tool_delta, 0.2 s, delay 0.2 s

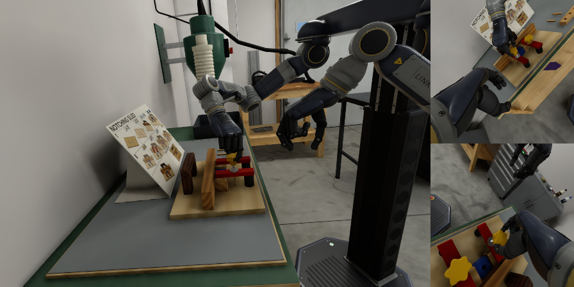R 28 277 652, 0 100 0, 47 0 -88, 20, tips 15 23 124, 15 70 125, 6 45 62, -10 43 56, -22 42 51. L 188 202 504, 0 100 0, 94 0 -34, 38, tips 15 -20 124, 24 -73 125, 7 -73 125, -10 -40 66, -21 -39 60. Base. Camera 417, -4 33 94, 99 11 0

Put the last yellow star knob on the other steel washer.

R501498500500500500485t501514497i502486497m500499501r500500500l500500500 L500500500500500500501t500500500i500500500r500500500l501500499 B500500500
